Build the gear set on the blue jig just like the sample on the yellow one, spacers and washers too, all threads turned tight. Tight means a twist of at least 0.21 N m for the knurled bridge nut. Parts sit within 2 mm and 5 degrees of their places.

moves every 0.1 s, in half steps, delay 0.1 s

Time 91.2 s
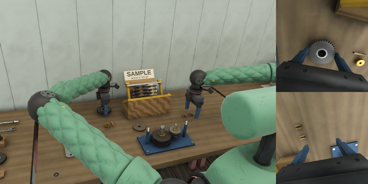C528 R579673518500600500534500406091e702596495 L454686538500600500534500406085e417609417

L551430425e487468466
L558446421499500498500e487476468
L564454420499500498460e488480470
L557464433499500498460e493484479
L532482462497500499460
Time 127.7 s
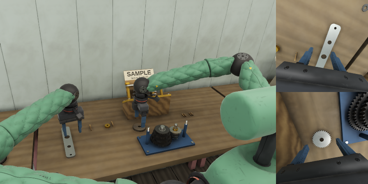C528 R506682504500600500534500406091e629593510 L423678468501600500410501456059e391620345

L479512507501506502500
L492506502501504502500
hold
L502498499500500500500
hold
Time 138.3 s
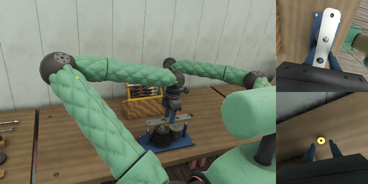C528 R552682588500600500597500524047e656618515 L541659478500600500534500406041e434574418

hold
hold
R498496496 L498498496
L496498497
R498496496
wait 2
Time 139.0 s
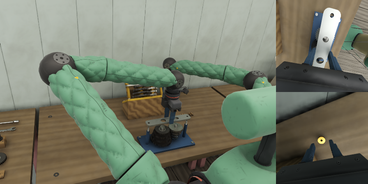C528 R551682587500600500597500524047e656617515 L541659478500600500534500406041e434574418

hold
L501506497
L503518496500502500500
L503522496
L501518497
L499516498
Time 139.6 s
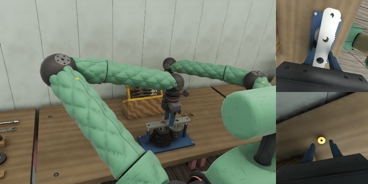C528 R551682587500600500597500524047e656618515 L541664478500600500533500406041e434576420

L499516498
L501516497e503512514
L501514497
L499512498
L498510496
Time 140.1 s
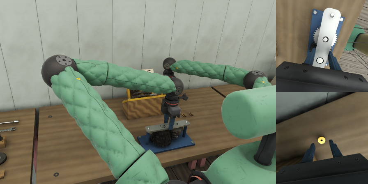C528 R551682587500600500597500524047e656617515 L541669478500600500533500406041e434578421

L499504498
hold
L501498497
hold
L501500497500500500513
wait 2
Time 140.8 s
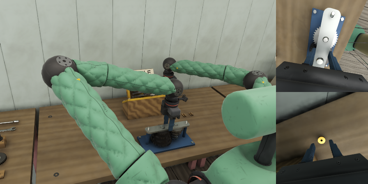C528 R551682587500600500597500524047e656617515 L541670478500600500533500406041e434578422

hold
L499494498
L490480498
L477466503
L448460509500498500500e470504466
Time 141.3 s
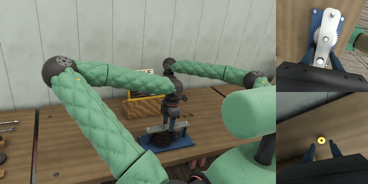C528 R551682587500600500597500524047e656617515 L540668478500600500533500406054e432578419

L419462518500496500500e458510452
L400472522500496500500e448522446
L391482525500496500500e447532447
L392488524500494500500e454532452
L393492525501494502485e459532458
